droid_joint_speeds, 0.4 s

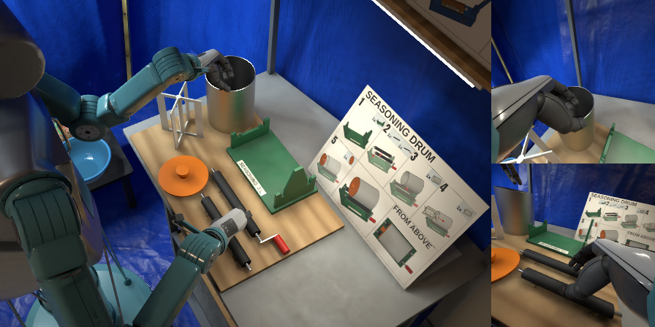R joints -6 41 -13 122 37 -42 38, 416 -197 80, 13 51 -85, 99 0 15, 42, tips 15 19 124, 21 75 125, 4 75 126. L joints 36 -12 -23 101 -33 -94 77, 584 95 229, 47 -26 -85, -57 -82 -7, 30, tips 15 -24 125, 21 -69 125, 4 -69 125. Torso joints 348. Base. Camera 101 -798 1234, 31 51 -80, 86 -50 1

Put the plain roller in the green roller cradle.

[-0.03, -0.07, -0.10, -0.24, -0.01, 0.27, -0.14, 0.63, 0.002, 0.011, -0.001, 0.000, -0.007, -0.001, 0.000, -0.007, -0.001, 0.00, 0.00, 0.00, 0.00, 0.00, 0.00, 0.00, 0.69, 0.000, 0.000, 0.000, 0.000, 0.000, 0.000, 0.000, 0.000, 0.000, 0.000, 0.000, 0.000, 0.000]
